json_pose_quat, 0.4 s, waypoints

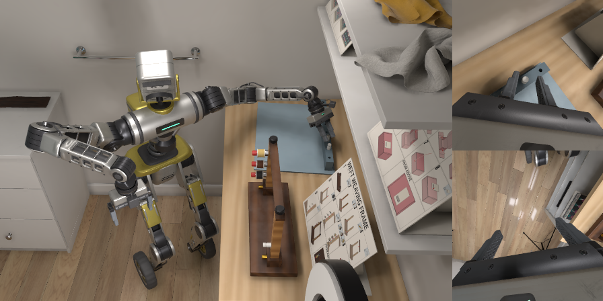R 376 -275 272, 0 0 -100, 0 100 0, 110. L 308 662 128, 66 10 -74, 14 -99 0, 36. Base. Camera 1340 -509 1437, -62 38 -68, 53 85 0
{"right": {"position": [0.376, -0.275, 0.272], "rotation": [0.001, 0.001, 1.000, 0.000], "gripper": 0.110}, "left": {"position": [0.308, 0.662, 0.128], "rotation": [0.026, -0.931, -0.065, -0.358], "gripper": 0.036}, "base": [0.000, 0.000, 0.000]}

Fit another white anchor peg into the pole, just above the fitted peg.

{"left": {"position": [0.317, 0.663, 0.082], "rotation": [0.026, -0.930, -0.067, -0.360]}}
